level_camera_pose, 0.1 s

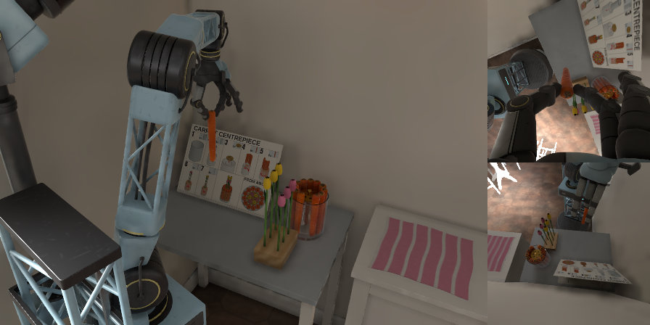R -95 569 1274, 0 100 1, 75 0 66, 18, tips 0 -24 175, 30 97 176, 0 18 177, -30 94 177. Base. Camera 1806, 1 51 86, 100 -2 0
R476642569500600501575500566018t500500500i500500500m500500500r500500500 B500500500

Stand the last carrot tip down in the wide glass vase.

R492637566500600501595500530003t500506498m500492497
